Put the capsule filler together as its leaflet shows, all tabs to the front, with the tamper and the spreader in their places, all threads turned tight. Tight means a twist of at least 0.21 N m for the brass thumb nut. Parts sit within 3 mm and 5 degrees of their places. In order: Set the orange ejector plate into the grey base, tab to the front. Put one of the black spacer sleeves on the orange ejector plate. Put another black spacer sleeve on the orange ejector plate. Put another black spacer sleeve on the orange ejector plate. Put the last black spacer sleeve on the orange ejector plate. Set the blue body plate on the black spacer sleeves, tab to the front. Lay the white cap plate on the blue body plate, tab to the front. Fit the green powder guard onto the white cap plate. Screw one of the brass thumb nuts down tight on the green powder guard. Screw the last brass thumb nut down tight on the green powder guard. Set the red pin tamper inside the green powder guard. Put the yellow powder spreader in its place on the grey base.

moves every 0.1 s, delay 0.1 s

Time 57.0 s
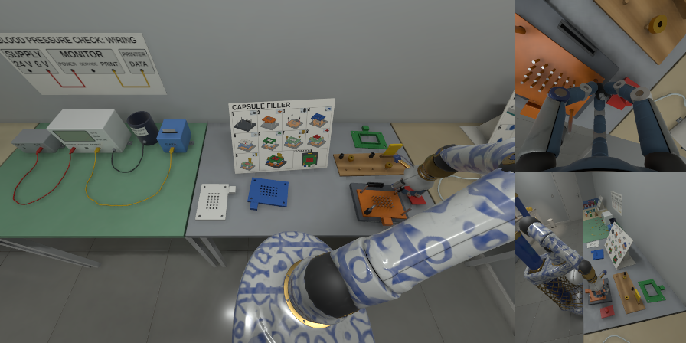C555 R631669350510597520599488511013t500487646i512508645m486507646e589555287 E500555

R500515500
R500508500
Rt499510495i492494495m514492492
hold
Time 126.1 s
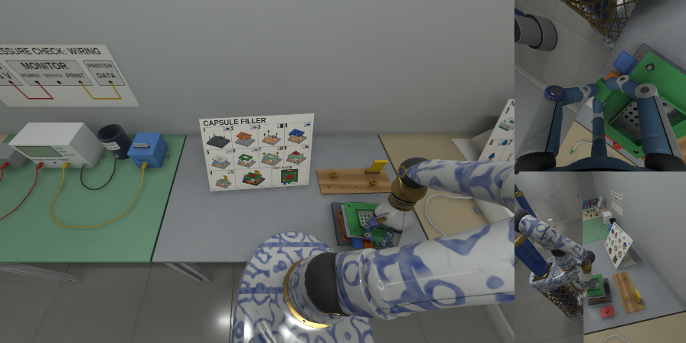C555 R589659298498593462506538592019t500488641i520507645m481507645e578543266 E500555

R501505501
R500505501
R500505500
R500505500
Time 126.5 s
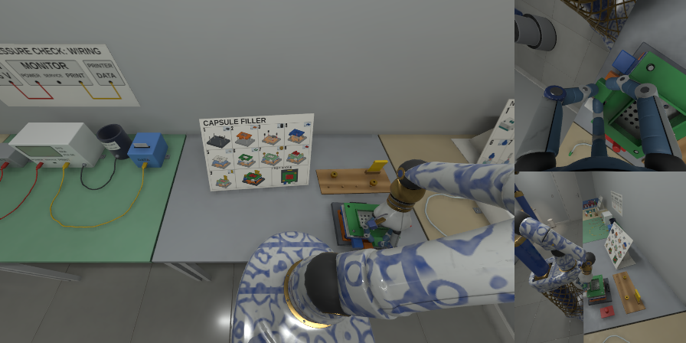C555 R589661298498593462506538592019t500488641i520506645m481507645e581545266 E500555

R500505500
R500505500
R500505500
R500504500
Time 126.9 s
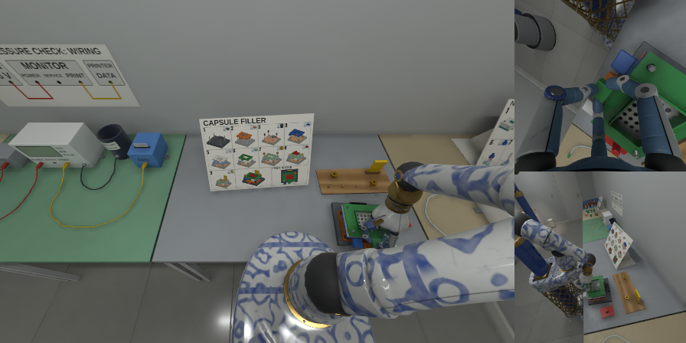C555 R589663298498593462506538592019t500488641i520506644m481507645e582546267 E500555

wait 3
Rt500510494i477490487m523491487
Rt500502499i495498498m504498498
Rt500499500i501500500m499500500
Rt500498500i501501500m499501500
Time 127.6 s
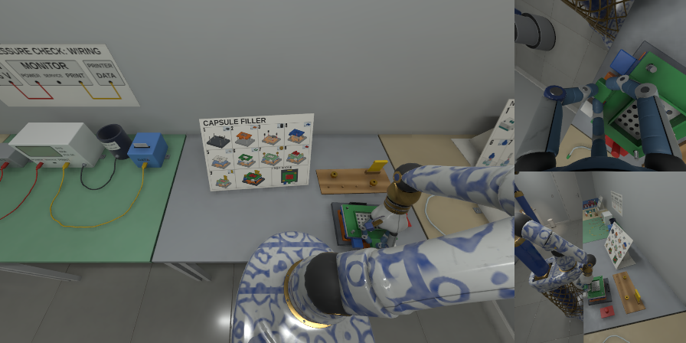C555 R589664298498593462506538592020t500488641i521506645m480507645e583546268 E500555

Rt500498500i501501500m499501500
Rt500497501i501501500m499501500
Rt500497501
Rt500497501
hold
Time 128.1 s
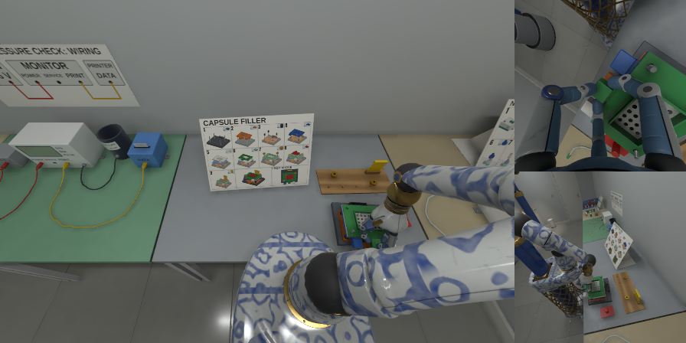C555 R589664298498593462506538592026t500485641i523508645m477508645e583546268 E500555

hold
R500496500t500499500
R500486500
R503479507501501500500t500498501i500501500m500501500
R511477526503501499500t500495503i500503501m499503501e497498500
